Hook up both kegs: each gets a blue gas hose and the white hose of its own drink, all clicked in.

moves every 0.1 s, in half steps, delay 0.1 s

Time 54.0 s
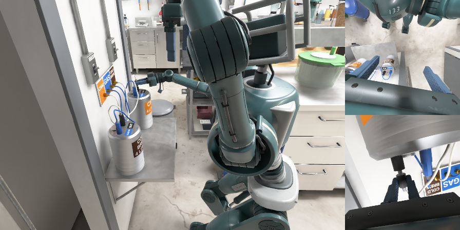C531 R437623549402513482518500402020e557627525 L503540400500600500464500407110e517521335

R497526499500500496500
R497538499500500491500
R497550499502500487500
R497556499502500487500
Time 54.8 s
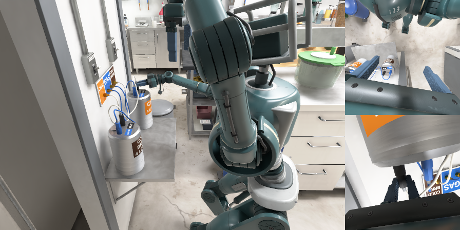C531 R437626549402514483517501402020e556628524 L504540399500600500464500407110e517521334

R496562500
R497546499501498488500
R497526499501498493500
R499508498498498496500e505494506
R500492500498500501500
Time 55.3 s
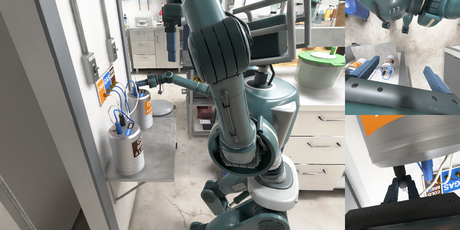C531 R437626549403514482518500402020e556628524 L503541399500600500464500407110e517521334

R500488500
hold
R499492498
R499498498500500500500
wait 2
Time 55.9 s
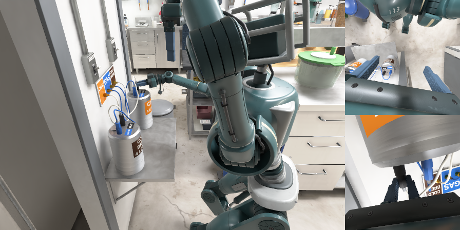C531 R437626549403514482518500402020e557628525 L503540400500600500464500407110e517521335

R499498498500500500526
hold
R500504500
hold
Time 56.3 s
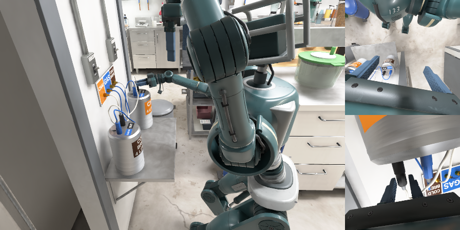C531 R437625549403514482518500402035e557627525 L503540400500600500464500407110e517521335

hold
hold
R502504499
R510502502
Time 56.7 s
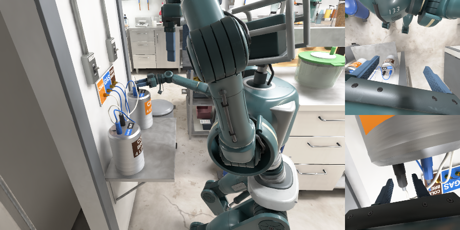C531 R437625549403514482518500402046e557628525 L503540400500600500464500407110e517521335

R522500504
R543496509
R561494513
R573488514
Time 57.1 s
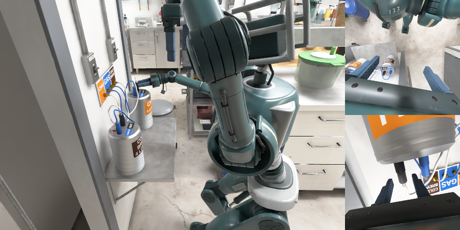C531 R444625550403514482518500402046e562629527 L503540400500600500464500407110e517521335

R577484514
R574480513e575486519
R565478512
R546482510
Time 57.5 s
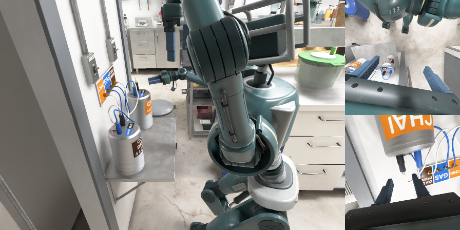C531 R460622553403514482518500402046e579628531 L503540400500600500464500407110e517521335

R527488504
R512494501
R503498501
hold
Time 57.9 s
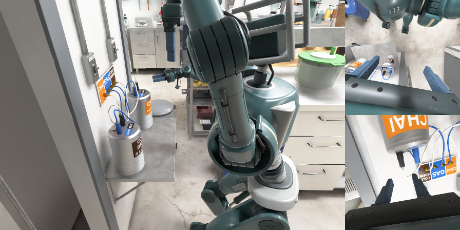C531 R465619554403514482518500402046e585626532 L503540400500600500464500407110e517521334

hold
hold
hold
hold
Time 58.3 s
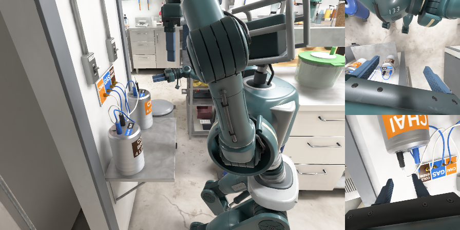C531 R465619554403514482518499402046e585626532 L503540400500600500464500407110e517521334

hold
hold
hold
hold
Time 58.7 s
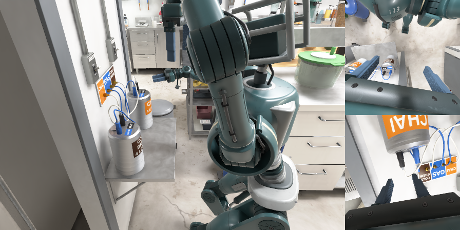C531 R465619554403514482518499402046e585626532 L503540400500600500464500407110e517521334

done
